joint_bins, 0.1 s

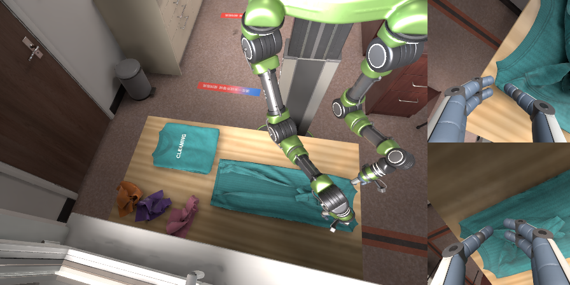R joints -36 31 72 23 -70 144, 566 178 873, 0 0 -100, -34 -94 0, 17, tips 0 -18 146, 12 16 146, -12 16 146. L joints 28 -11 124 42 -107 106, 375 298 857, 0 0 -100, 48 -88 0, 17, tips 0 17 146, 12 -16 147, -12 -16 147. Torso joints 615. Base. Camera 821 -161 2022, -41 -19 -89, -21 97 -11

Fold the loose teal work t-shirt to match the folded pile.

124 138 106 133 137 118 35 128 128 128 128 128 128 128 128 128 126 128 125 128 125 120 34 128 128 128 128 128 128 128 128 128 128 128 128 128
